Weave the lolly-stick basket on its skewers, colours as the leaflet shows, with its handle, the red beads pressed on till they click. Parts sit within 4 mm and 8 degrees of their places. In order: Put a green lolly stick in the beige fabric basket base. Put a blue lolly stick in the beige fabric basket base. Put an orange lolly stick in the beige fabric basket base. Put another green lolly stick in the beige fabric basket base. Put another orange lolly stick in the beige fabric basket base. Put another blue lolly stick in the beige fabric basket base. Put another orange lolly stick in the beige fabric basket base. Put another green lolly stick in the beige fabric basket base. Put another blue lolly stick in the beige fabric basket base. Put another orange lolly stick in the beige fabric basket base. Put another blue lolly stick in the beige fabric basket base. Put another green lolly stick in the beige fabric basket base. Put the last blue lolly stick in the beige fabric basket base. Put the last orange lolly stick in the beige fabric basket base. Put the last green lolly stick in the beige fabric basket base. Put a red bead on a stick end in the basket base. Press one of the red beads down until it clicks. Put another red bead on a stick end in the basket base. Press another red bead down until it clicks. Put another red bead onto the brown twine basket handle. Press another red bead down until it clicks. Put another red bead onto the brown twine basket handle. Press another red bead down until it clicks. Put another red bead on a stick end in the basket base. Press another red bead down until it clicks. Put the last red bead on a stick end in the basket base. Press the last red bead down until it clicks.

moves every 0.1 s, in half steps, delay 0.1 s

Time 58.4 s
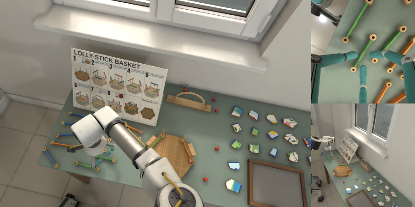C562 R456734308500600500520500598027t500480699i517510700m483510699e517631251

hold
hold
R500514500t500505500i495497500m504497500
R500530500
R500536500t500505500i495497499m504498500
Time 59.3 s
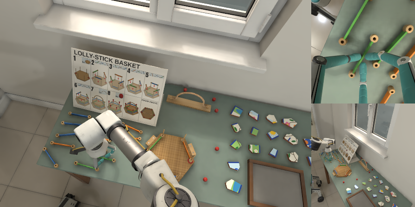C562 R457741308500600500520500598009t500490700i509505700m490506699e515634251

Rt500499500i500500499m504497500
R498502499t500499500i501500500m504497500
R498502499m505496500
R498500499t500506498i494496498m506496497
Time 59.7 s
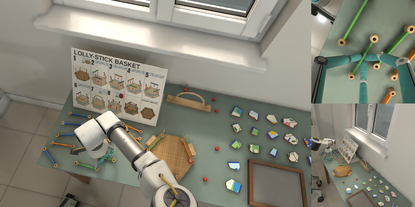C562 R457742308500600500520500598006t500489700i508505699m494504700e515634251

R498494499t500519492i479487490m520488489
R498480499t500529486i466480480m532480479
R500462500t500532485i463479477m536477476
R503440499500508500500t500530486
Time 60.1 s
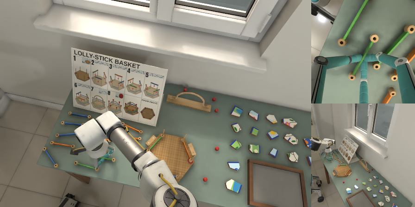C562 R457740308500600500520500598000t500493698i505503698m498504698e516633251

R508424496500516500500m535477477
R518414498500528500500
R529412495500538500500
R542416495500544500500
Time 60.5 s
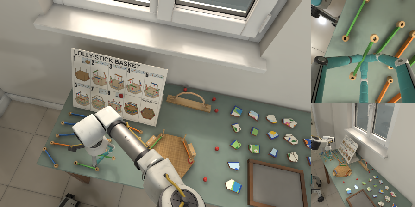C562 R459729308500600501529499596000t500493698i505504698m498504698e521628249

R553422495498546499500
R563432494499548497500
R570440494501548498500
R577450492501548498500
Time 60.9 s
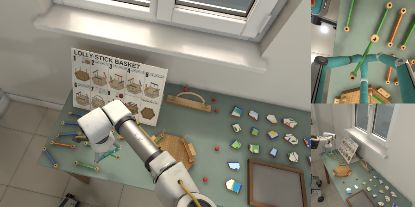C562 R468717307500600500553499585000t500493698i505504698m498504698e527622243

R581458492501548498500
R585466491500548500500
R589472492501548498500
R591478493501546498500
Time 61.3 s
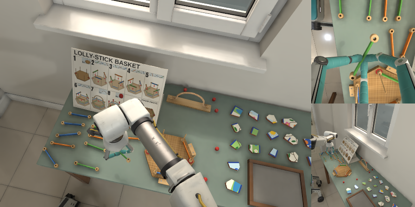C562 R481711306501600501573499568000t500493698i505504698m498504698e532618235

R590482490501546498500
R589488492501546498500
R592492491501546498500
R589498492501538498500
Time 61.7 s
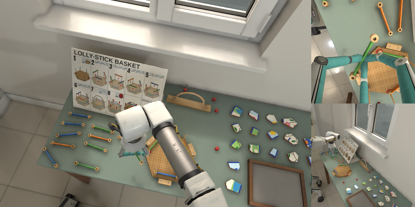C562 R496708305502600501588498547000t500493698i505503698m498504698e536616227

R581502492501526498500
R559510493500516500500
R537516496
R518514498
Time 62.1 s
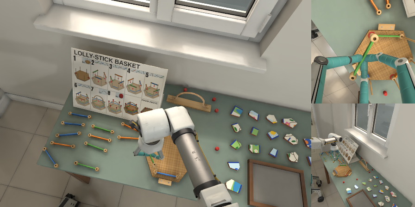C562 R509709304502600500594498533000t500493698i505504698m498504698e538615223

hold
hold
hold
hold
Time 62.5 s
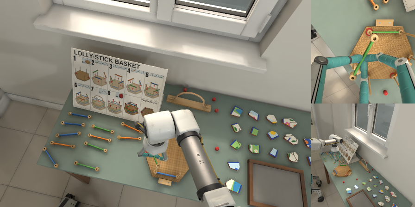C562 R511711304502600500595498532000t500493698i505503698m498504698e538615222

R496500499501502498500
R495502496501508498500
R493506496500510500500
R495508496
R496510499
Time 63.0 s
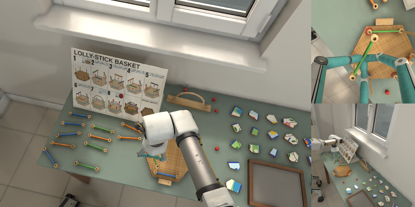C562 R510712304502600500596498528000t500493698i505503698m498504698e537616222

R496510499
R496510499
R496510499
R498510499
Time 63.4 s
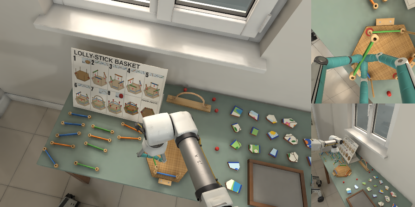C562 R510714304502600500596498528000t500493698i505504698m498504698e537617223

R498512499
R498510499
R498510499
R498508499
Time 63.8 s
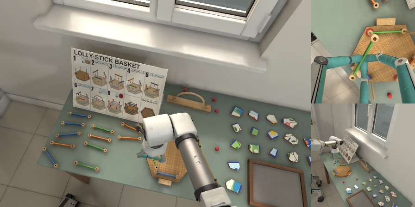C562 R510716304502600500596498528000t500493698i505504698m498504698e537618223

hold
hold
hold
hold
R496510499
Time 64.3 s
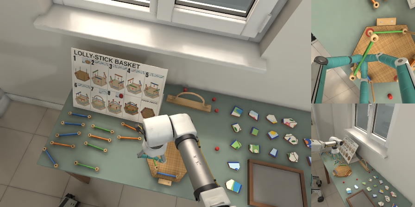C562 R510717304502600500596498528000t500493698i505504698m498504698e537618223

R496524499
R497546497
R496560499
R497566497
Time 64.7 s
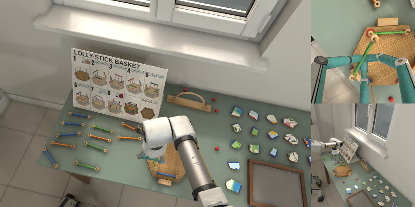C562 R510723304502600500596498528000t500493698i505504698m498504698e535621224

R496562499
R499550497
R498534499
R498520499
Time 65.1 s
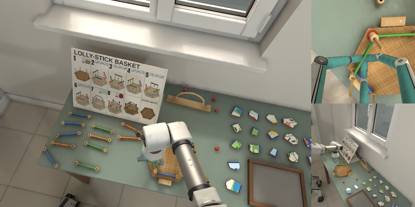C562 R510732304502600500596498528000t500493698i505504698m498504698e534625225

hold
hold
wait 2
R496498499t500515494i481489491m519488490
Rt500501500i500500501m500500501
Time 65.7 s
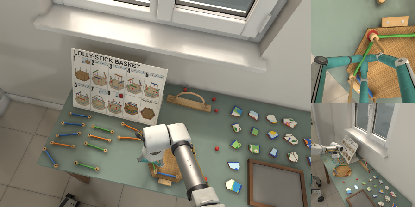C562 R510734304502600500596498528000t500493698i505504698m497504698e533625226

Rt500499500i501500500m499500500
Rt500499500i501500500m499500500
R498496499t500498499i501500499m499500499
R498492499t500498499i502500499m498500499
R498474499t500490501i508504500m488504500
R496454499502504501500i510505501m485505501
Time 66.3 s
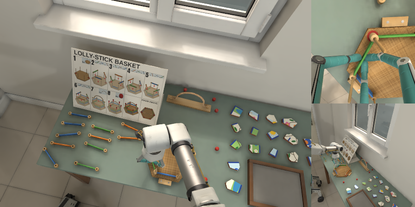C562 R510733304502600500596498528012t500487698i510507698m492507699e533625225

R496436501502514501500i507503501m490504501
R493430502500526500500m497501500e512470496
R489432507500538500500m501499500
R488438511500546500500
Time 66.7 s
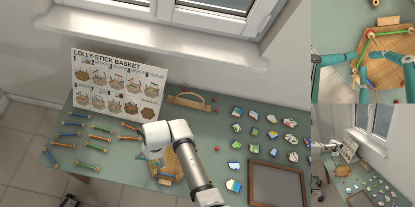C562 R510723304502600501599498516027t500481699i517510699m482510699e535620224

R483446513500548500500
R482448517500550500500
R476454519500550500500
R473456524500550500500
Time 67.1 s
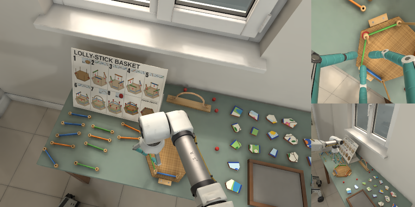C562 R507715307502600501599498489026t500481699i517510699m483510699e536618226

R468462527500550500500
R464468530500550500500
R463476534500550500500
R462482536501550498500
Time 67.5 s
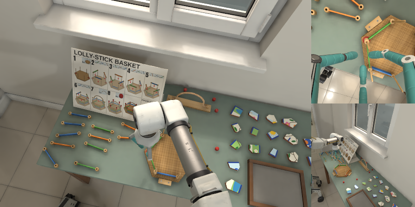C562 R502710312502600500592498462026t500481699i517510699m483510699e534618231

R460488537501550498500
R460492537500550500500
R460498537500550500500
R460502537500550500500
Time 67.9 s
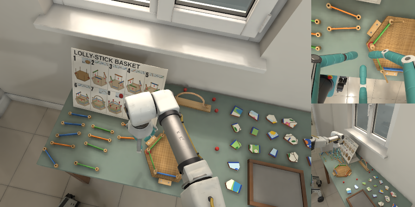C562 R496708318502600499578498437026t500481699i517510699m483510699e530620238

R461508535500550500500
R461512535502550501500
R463520534502550501500
R466526531503550499500
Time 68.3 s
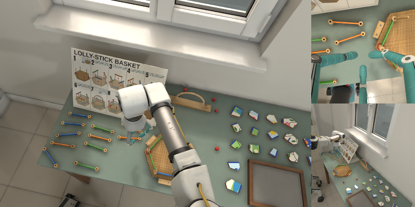C562 R490711324501600499557498418026t500481699i517510699m483510699e525623245

R469532528501550498500
R473538524500550500500
R476542519502550501500
R480544516502550501500
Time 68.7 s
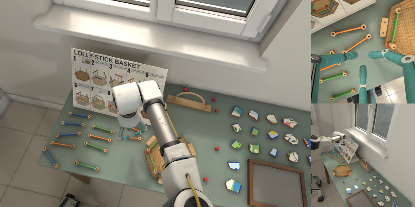C562 R486717328501600499532498405026t500481699i517510699m483510699e521627249

R483548511502550501500
R486550510502550501500
R489558509502544501500
R492562506501536498500
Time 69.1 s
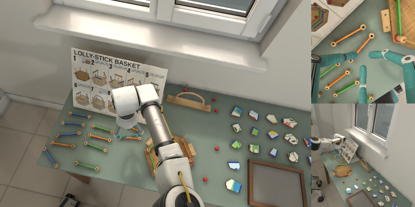C562 R484725330500600499505499400026t500481699i517510699m483510699e517632251

R492558504501522498500
R494548500
R498530499
R498514499502502501500
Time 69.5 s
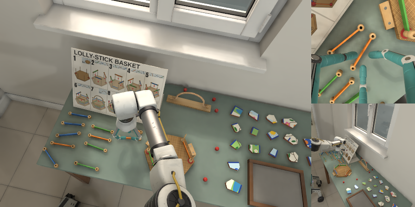C562 R483734331501600499496499400026t500481699i517510699m483510699e514636252

hold
hold
hold
R497516497t500501500i498499500m502499500
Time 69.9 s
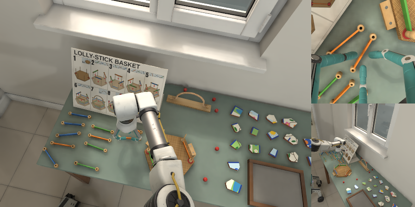C562 R483735331500600499495499400026t500481699i517510699m483510699e514636251

R499530497t500504500i496498500m504498500
R499538497i496498500m504498500
R498530499t500504500i496498500m504498500
R498520499t500504500i496498500m504498500
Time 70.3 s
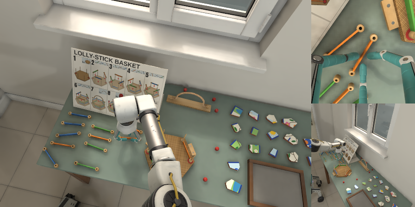C562 R483740331500600499495499400017t500485699i512507699m487507699e512638252

Ri496498500m504498500
R498506499t500504500i496498500m504498500
Rt500504500i496497500m504497500
R496502499i496497500m504497500
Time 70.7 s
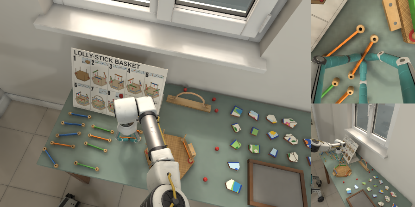C562 R483742331500600499495499400006t500490699i507505699m492505699e511639252

Rt500499500i500499500m504497500
Ri501500500m505497500
R498494499t500507498i492495497m507495497
R499480497t500520492i476486488m521487488
R501460498502500501500t500530486i464479478m533480478
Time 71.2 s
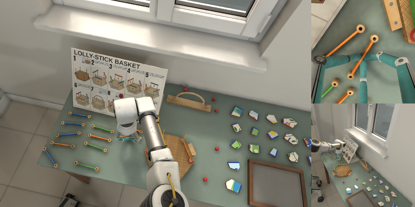C562 R483742331500600499495499400002t500490699i506503699m496503700e511639252

R507434498t500531485i462478476m537478476
R515414499500504500500
R536396500498506499500
R559390499498508499500
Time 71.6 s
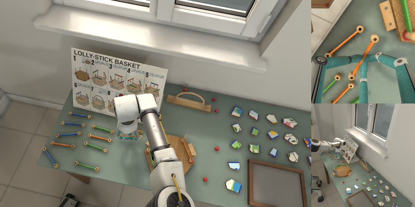C562 R485732331500600500494500400000t500493698i504503698m497503699e516634250

R587396500498510499500
R606412498497512501500
R623432500497512501500
R632450498497512501500
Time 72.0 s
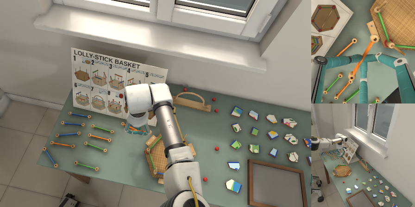C562 R499716331500600499489499401000t500493698i504503698m497503699e523626246

R638466498498510499500
R636478498498510499500
R621490497499508497500
R602498497499506497500
